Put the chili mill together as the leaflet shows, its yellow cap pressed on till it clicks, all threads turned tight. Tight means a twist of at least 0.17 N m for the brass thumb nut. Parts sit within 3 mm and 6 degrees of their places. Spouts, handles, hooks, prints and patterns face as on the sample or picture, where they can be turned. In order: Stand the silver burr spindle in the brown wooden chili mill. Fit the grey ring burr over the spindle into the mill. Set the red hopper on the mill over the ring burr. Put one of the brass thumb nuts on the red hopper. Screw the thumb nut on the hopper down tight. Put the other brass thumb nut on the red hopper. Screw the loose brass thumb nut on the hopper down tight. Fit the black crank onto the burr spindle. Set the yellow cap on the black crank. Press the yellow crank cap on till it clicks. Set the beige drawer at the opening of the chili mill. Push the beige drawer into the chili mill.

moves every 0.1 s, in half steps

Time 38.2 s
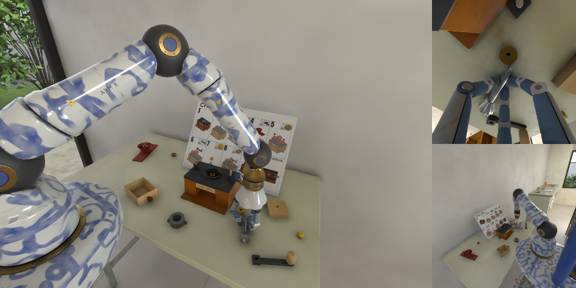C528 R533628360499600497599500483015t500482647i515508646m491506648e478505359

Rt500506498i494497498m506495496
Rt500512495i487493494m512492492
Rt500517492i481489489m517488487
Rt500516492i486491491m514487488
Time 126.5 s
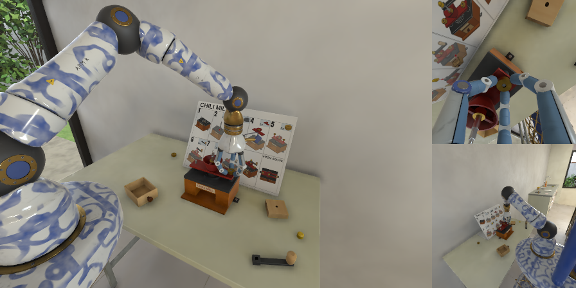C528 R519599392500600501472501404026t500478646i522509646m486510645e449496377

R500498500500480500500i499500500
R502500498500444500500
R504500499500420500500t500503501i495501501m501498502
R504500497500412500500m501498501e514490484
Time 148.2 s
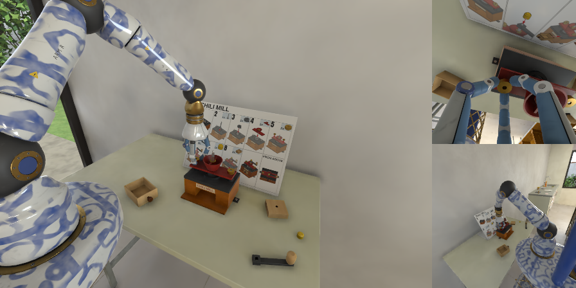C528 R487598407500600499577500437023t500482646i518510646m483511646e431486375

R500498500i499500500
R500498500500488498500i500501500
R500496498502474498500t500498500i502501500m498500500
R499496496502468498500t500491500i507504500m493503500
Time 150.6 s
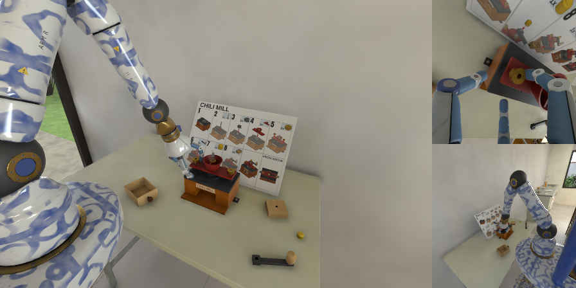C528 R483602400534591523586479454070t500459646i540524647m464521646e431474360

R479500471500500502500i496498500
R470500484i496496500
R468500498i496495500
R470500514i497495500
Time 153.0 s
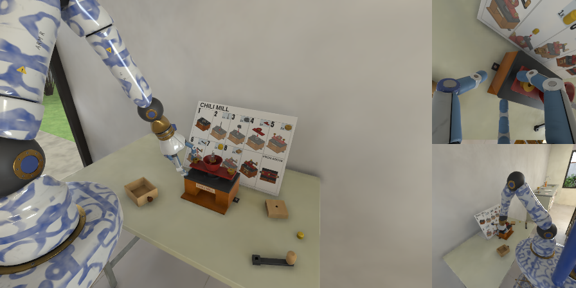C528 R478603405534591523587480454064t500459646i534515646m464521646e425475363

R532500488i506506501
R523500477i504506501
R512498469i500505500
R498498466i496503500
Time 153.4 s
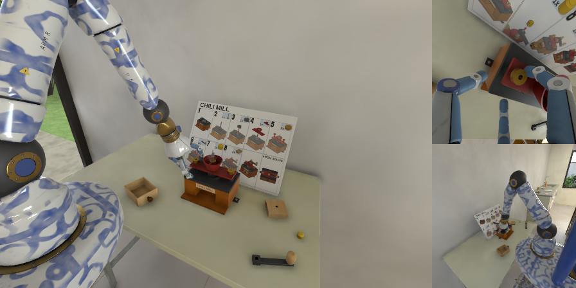C528 R483603401534591523586480454073t500459646i545522648m464521646e431474361

R486500470i492502499
R472500480i491500499
R467500492i491497499
R469500508i494495499
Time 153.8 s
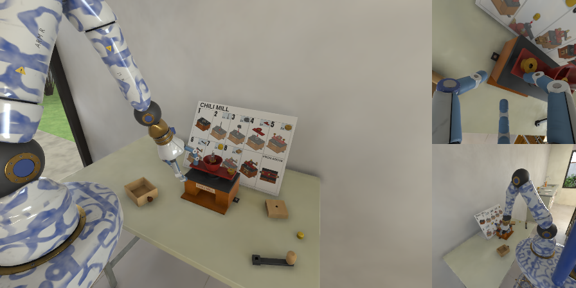C528 R477603397534591523586480453068t500459646i534526647m464521646e431473358

R475500521i496496499
R488502531
R504502533i502498500
R519502527i504498501
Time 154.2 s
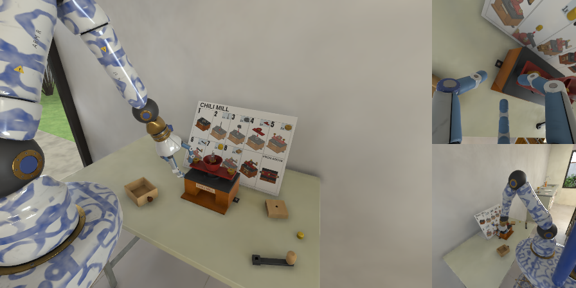C528 R475603403534591523586480454062t500459646i528519645m464521646e425474362

R530502518i508500502
R536502503i509503502
R534500490i508507502
R529500477i511510503
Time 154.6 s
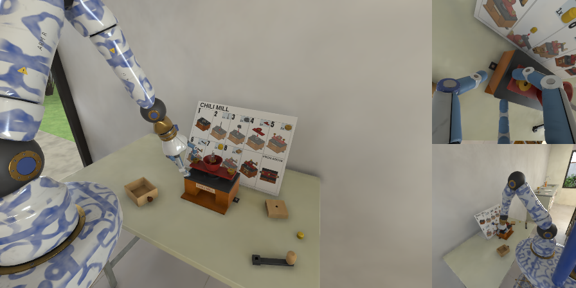C528 R480603404534591523587480455064t500459646i536508645m464521646e428475363

R524502473i511517504
R511500475i502514502
Ri496508501
Ri494506500
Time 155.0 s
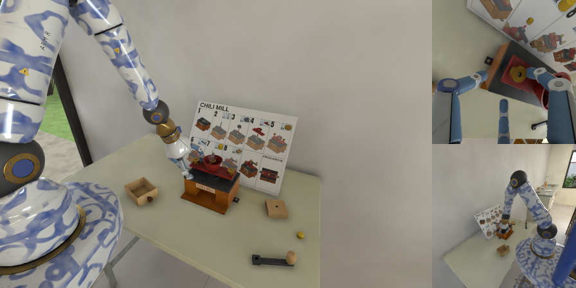C528 R483603400534591523586480454073t500459646i543525648m464521646e433474360

Ri493499499
R500500498i495496499
R493500489i497495499
R486500480
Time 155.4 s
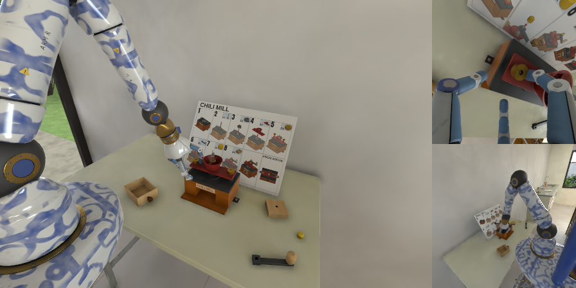C528 R482604399534591523586480454070t500459646i539525647m464521646e433474359

R478498481i497495499
R471498492i496494499
R469500506
R473500519i499494500
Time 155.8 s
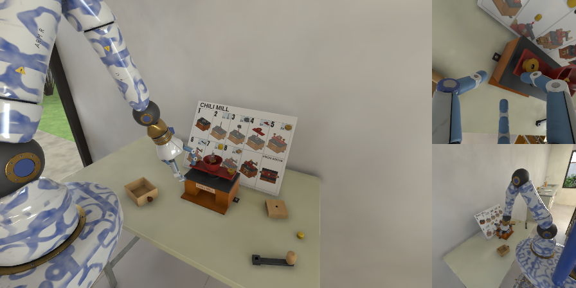C528 R476603398534591523586480453066t500459646i533521646m464521646e430473358

R484500528
R496502532i503497501
R511502528i504499501
R522500521i505500501
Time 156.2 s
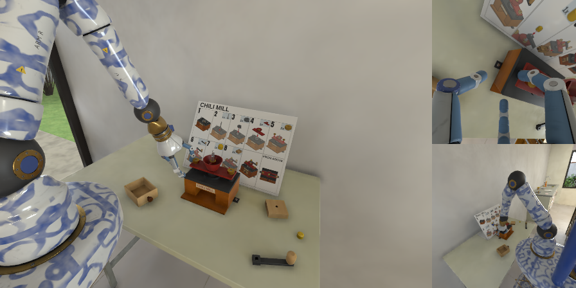C528 R476604404534591523586480454065t500459646i534516646m464521646e425475362

R529500512i504502501
R530500500i504504501
R528500487i505507501
R525502479i507512502
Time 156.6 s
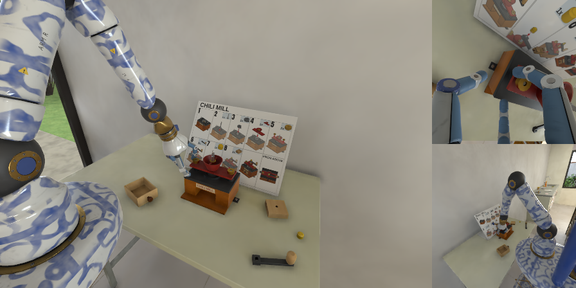C528 R480603404533591523587480455064t500459646i536503643m464521646e428475363

R518502472i507518503
R510500469t500502500i499518503m502499500
R507488475500502500500t500504499i481505499m505497499
R508478487500500498500t500510498i473491495m514492497
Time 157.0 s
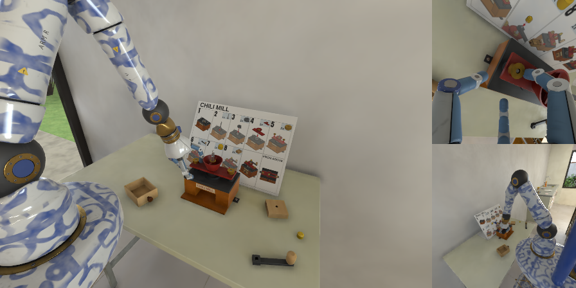C528 R483602399534591523586480454063t500461646i535521647m467519646e433474359

R509478507t500516496i470483491m521488493
R507482521t500518495i476485490m521488492
R507488527495500505500t500497502i509504504m494504503
R506492529492500513500t500493504m489507506e458524543
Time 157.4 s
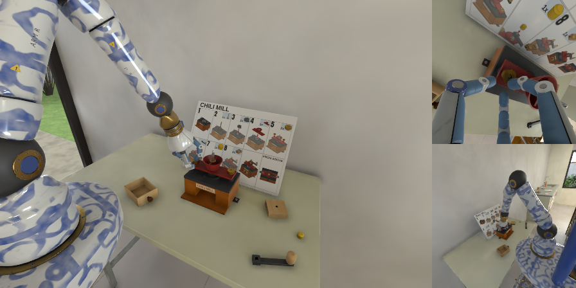C528 R485598403531593521587481455033t500472644i519511643m480512643e426474361

R509496523488494519500i516508507
R508498515483486522500t500500502i503502502m498501502
R509498507481480522500t500502499i494497498m504498499
R509500505481478522500t500509497i486492495m512493496
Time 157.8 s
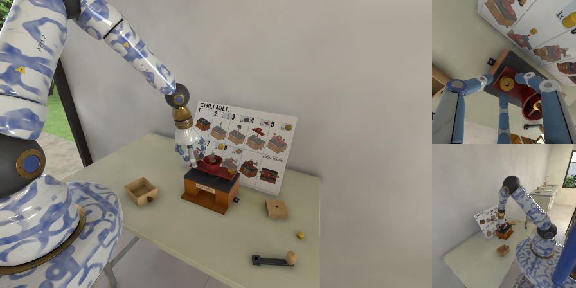C528 R486598406514598512594490467042t500470646i525514646m475514646e424480369

R507504505483476520500t500501500i499499500m500499500
R506504503486476516500t500506499i495497498m506497498
R506502503486478512500t500502500i498499500m502499500
R505502507489482509500t500505498i494497498m506497498
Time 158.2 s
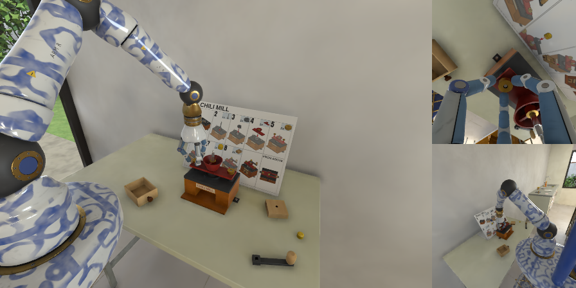C528 R487599407502600502599498485030t500476645i520511644m481511644e430484374

R501502504493490505500t500505499i494497498m505497498
Rt500506499i494496498m505497498
Rt500505499i494496498m506496498
R500500500t500505499i492495497m507496498
Rt500505499i490495497m509495497
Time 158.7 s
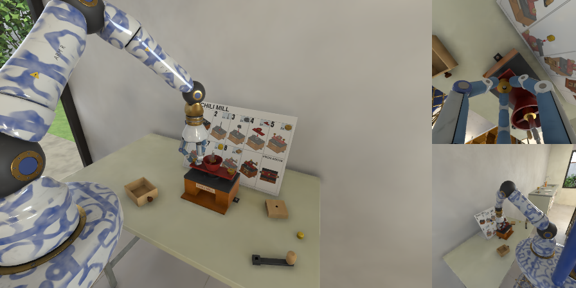C528 R487599407501600500599499487021t500482644i517509644m484509644e431486375

Rt500506498i489495496m510495496
Rt500507497i488494495m511494495
Rt500508497i487494494m512493494
Rt500508496i486493493m513493493
Rt500509496i485493492m514492492
R500500500500502500500i484492492m515492492
R498500498500516500500t500510495i483492491m516491491
R498500498500530500500
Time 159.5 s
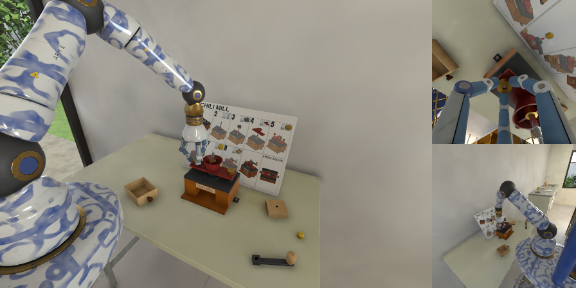C528 R487599407501600500598499480020t500483644i517508644m485509644e431486375

R498500498500534500500
R497500496500536500500t500512494i480491489m518489489
R497500496500536500500t500513494i479490488m519489488
R497500496500536500500t500514493i477490486m519488487
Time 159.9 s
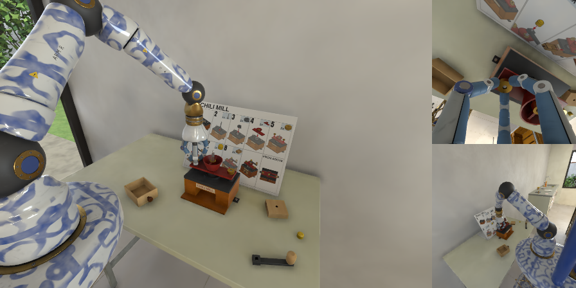C528 R487599407501600500589499455020t500483644i517508645m486510644e429487376

R497500496500536500500i476490486m520487487
R495500495500538500500t500515492i475490485m520486486
R495500495500538500500i474491485
R494500497500534500500
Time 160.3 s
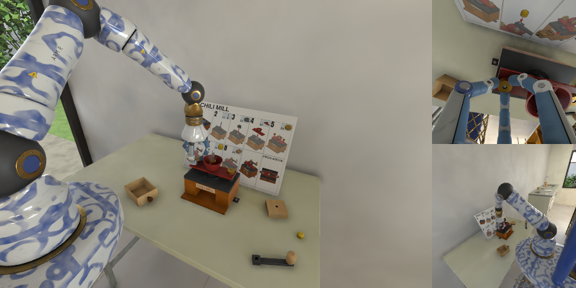C528 R487599407501600500573499432019t500483644i518507644m487510644e427488378

R494500497500520502500
R495500495500508502500i473493485m518486487
hold
hold
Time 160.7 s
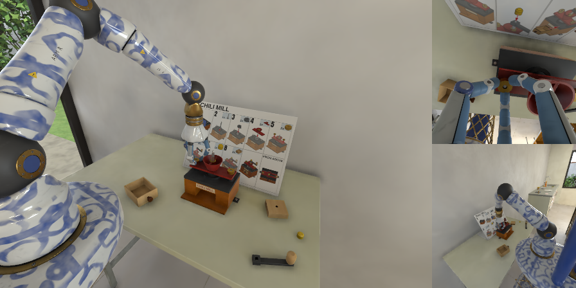C528 R487599407501600500569500428019t500483644i518507645m487510644e426489378

R498498500500500500500
hold
Ri473493484m519485486
hold
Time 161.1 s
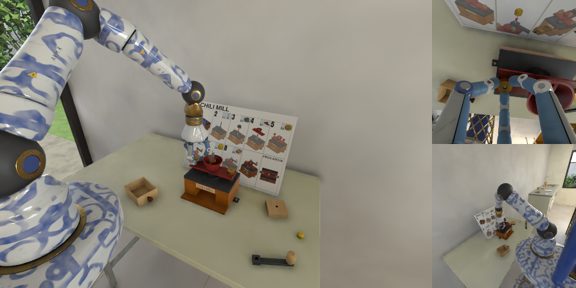C528 R487599407501600501569500428019t500483644i517508645m486509644e426489378

R500500500
hold
hold
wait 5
Rt500511494i479492488m516488489
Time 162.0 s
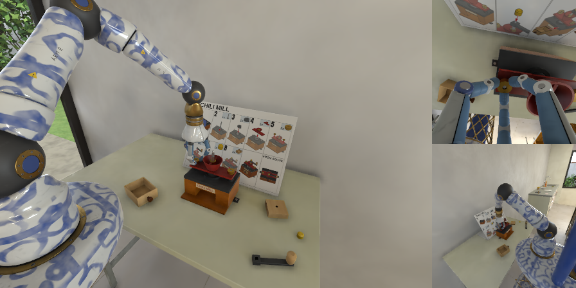C528 R487599407501600500569500428019t500483644i517508644m485509644e427489378

Rt500504498i491498497m507495497
R500500500500496500500t500501500i499500500m501500500
R498500498498466500500t500501500i499500500
R498500498498432500500t500497501i499501500m499500501
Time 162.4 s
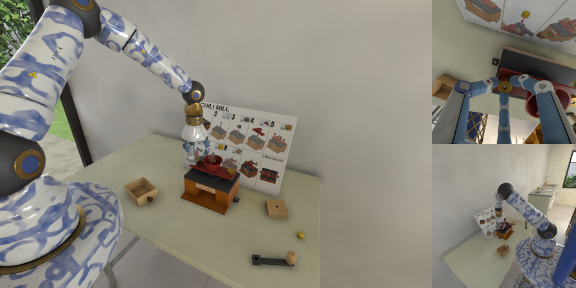C528 R487599407501600500581499442023t500482645i518510645m484510645e427488378

R500500498500414502500t500506498i488494495m510494496
R502500500500414502500t500515493i478487488m520489489
R500500502500444500500t500518491i475485484m524487485
R500498502t500512494i483487489m518493490
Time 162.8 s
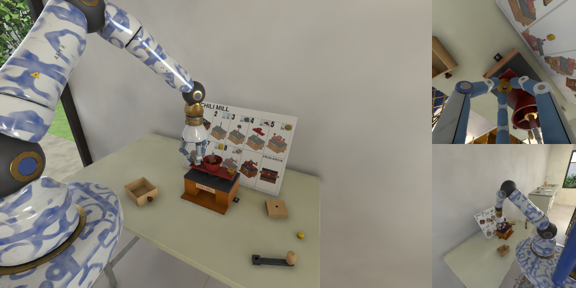C528 R487599407501600500599499487019t500484644i515512645m484505644e432486374

Rt500510495i484487490m518495491
Rt500512493i482485488m521494488
R500498500500502500500t500516491i479483485m525492485
R500498500500514500500
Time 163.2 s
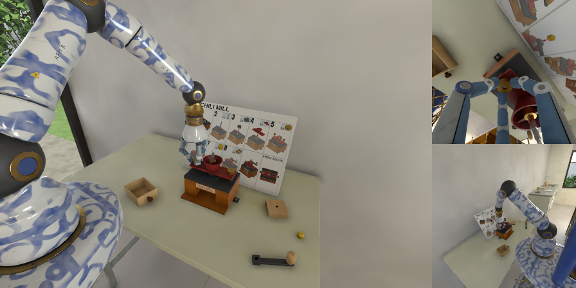C528 R487599407500600500599500486019t500484644i515511645m484506644e432485374

R498498500500528500500m525492485
R498498500500536500500i478483484
R498498498500536500500t500514493i479485487m521493488
R498498498500536500500t500516492i476485484m523491486
